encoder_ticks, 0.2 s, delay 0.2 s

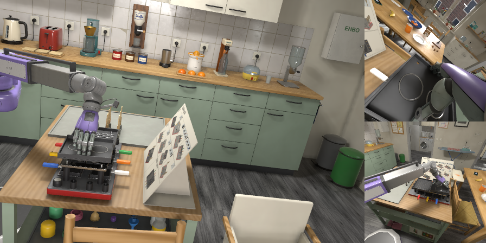R joints 55 96 236 -28 -73 52, 443 -693 997, 1 2 -100, -26 -97 -2, 93, tips 12 -17 117, 21 124 105, 4 125 110, -12 125 107, -30 119 84. Torso joints 622. Base. Camera 293 -1866 1580, 36 87 -34, 93 -33 17
2677,3144,236,1734,1214,2641,93,12,-17,117,21,124,105,4,125,110,-12,125,107,-30,119,84,622,0,0,2048

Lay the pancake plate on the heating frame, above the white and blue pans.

2670,3139,240,1722,1196,2659,93,23,-54,81,22,129,101,2,142,98,-16,144,88,-30,119,84,622,0,0,2048
